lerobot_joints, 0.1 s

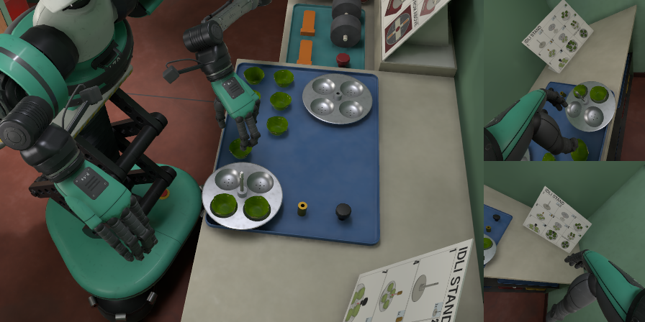R joints 30 98 17 113 93 -87 30, 447 -395 318, 0 0 -100, 99 -10 0, 96, tips 15 -12 123, 21 106 124, 4 106 125, -13 107 122, -28 104 102. L joints 93 31 -73 122 56 -88 64, 457 -23 150, 0 -2 -100, -93 36 -1, 64, tips 15 -7 124, 24 -86 126, 7 -86 125, -10 -41 66, -22 -39 59. Torso joints 183. Base. Camera 827 -714 1073, -28 54 -79, 90 44 -1
{"right_j1.pos": 29.9, "right_j2.pos": 97.6, "right_j3.pos": 16.5, "right_j4.pos": 112.7, "right_j5.pos": 92.8, "right_j6.pos": -86.8, "right_j7.pos": 29.7, "right_grip.pos": 100, "right_thumb_x.pos": 15.0, "right_thumb_y.pos": -12.0, "right_thumb_z.pos": 123.1, "right_index_x.pos": 21.1, "right_index_y.pos": 105.7, "right_index_z.pos": 124.2, "right_middle_x.pos": 4.0, "right_middle_y.pos": 106.3, "right_middle_z.pos": 125.3, "right_ring_x.pos": -12.5, "right_ring_y.pos": 106.7, "right_ring_z.pos": 121.6, "right_little_x.pos": -28.1, "right_little_y.pos": 104.4, "right_little_z.pos": 102.2, "left_j1.pos": 92.5, "left_j2.pos": 31.4, "left_j3.pos": -72.9, "left_j4.pos": 121.7, "left_j5.pos": 55.7, "left_j6.pos": -88.3, "left_j7.pos": 64.4, "left_grip.pos": 66, "left_thumb_x.pos": 14.7, "left_thumb_y.pos": -7.3, "left_thumb_z.pos": 124.4, "left_index_x.pos": 24.1, "left_index_y.pos": -85.8, "left_index_z.pos": 125.7, "left_middle_x.pos": 6.6, "left_middle_y.pos": -86.2, "left_middle_z.pos": 125.1, "left_ring_x.pos": -9.6, "left_ring_y.pos": -40.7, "left_ring_z.pos": 65.7, "left_little_x.pos": -21.7, "left_little_y.pos": -39.3, "left_little_z.pos": 59.3, "t1.pos": 182.9, "forward.pos": 0.0, "left.pos": 0.0, "turn_left.pos": 0.0}

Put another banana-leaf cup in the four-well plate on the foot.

{"right_j1.pos": 29.9, "right_j2.pos": 98.0, "right_j3.pos": 16.7, "right_j4.pos": 112.5, "right_j5.pos": 93.1, "right_j6.pos": -86.7, "right_j7.pos": 29.6, "right_grip.pos": 100, "right_thumb_x.pos": 14.9, "right_thumb_y.pos": -12.0, "right_thumb_z.pos": 123.1, "right_index_x.pos": 21.1, "right_index_y.pos": 105.6, "right_index_z.pos": 124.3, "right_middle_x.pos": 3.9, "right_middle_y.pos": 106.3, "right_middle_z.pos": 125.3, "right_ring_x.pos": -12.6, "right_ring_y.pos": 106.7, "right_ring_z.pos": 121.6, "right_little_x.pos": -28.2, "right_little_y.pos": 104.3, "right_little_z.pos": 102.2, "left_j1.pos": 91.9, "left_j2.pos": 36.1, "left_j3.pos": -74.7, "left_j4.pos": 126.8, "left_j5.pos": 53.4, "left_j6.pos": -91.9, "left_j7.pos": 72.9, "left_grip.pos": 67, "left_thumb_x.pos": 14.9, "left_thumb_y.pos": -7.8, "left_thumb_z.pos": 124.4, "left_index_x.pos": 24.1, "left_index_y.pos": -85.9, "left_index_z.pos": 125.7, "left_middle_x.pos": 6.6, "left_middle_y.pos": -85.6, "left_middle_z.pos": 125.2, "left_ring_x.pos": -9.6, "left_ring_y.pos": -40.8, "left_ring_z.pos": 65.3, "left_little_x.pos": -21.5, "left_little_y.pos": -39.3, "left_little_z.pos": 59.3, "t1.pos": 181.5, "forward.pos": -0.1, "left.pos": 0.0, "turn_left.pos": 0.0}
